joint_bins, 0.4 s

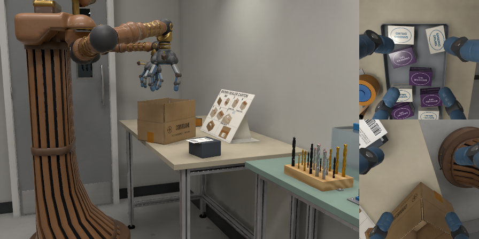R joints 79 94 -75 132 103 -99 -73, 479 -362 329, 0 0 -100, -61 80 0, 132, tips 0 -76 179, 75 0 179, 0 76 179, -75 0 179. L joints 89 96 -87 117 103 -99 -5, 464 514 270, -20 -4 -98, -82 56 14, 98, tips 0 58 179, 59 0 179, 0 -59 179, -59 0 179. Torso joints 382. Base. Camera 285 -2208 467, 14 98 -16, 99 -14 0

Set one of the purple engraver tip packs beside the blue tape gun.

128 128 128 128 128 128 128 173 128 128 128 128 128 128 128 128 128 128 128 128 123 122 123 125 112 128 90 127 128 128 128 128 128 128 128 128 128 128 128 128 128 128 128 128
